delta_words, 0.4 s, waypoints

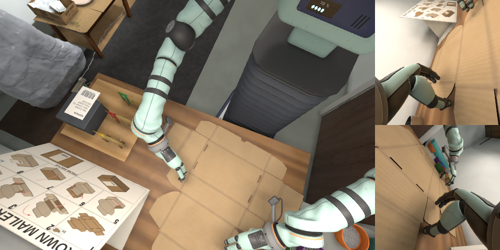R -52 642 70, 0 95 -31, 67 -23 -70, 55, tips 10 5 104, 17 72 105, 4 74 105. L 139 642 -140, -17 95 -27, 94 24 25, 51, tips 12 -9 105, 18 -71 105, 4 -73 105. Base. Camera 662, -2 94 34, 100 2 0

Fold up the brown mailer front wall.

R right 35 down 5 away 40 tipaway 0 open 1t505500500i500502500m500500500 L right 25 down 5 away 45 cw 11 open 8t502506500i500498500m500500500 B500501500
